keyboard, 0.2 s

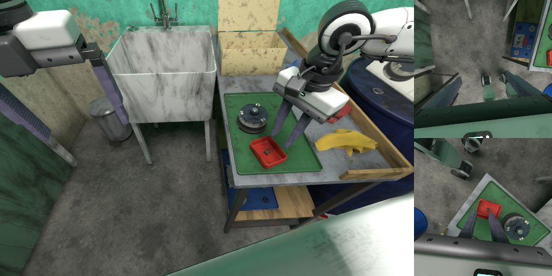R 202 357 293, -1 100 1, -54 -1 84, 36. L -227 232 221, 0 100 0, 96 0 28, 128. Camera 490, 0 78 63, 100 0 0

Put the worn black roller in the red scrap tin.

R> d1 r11 s8
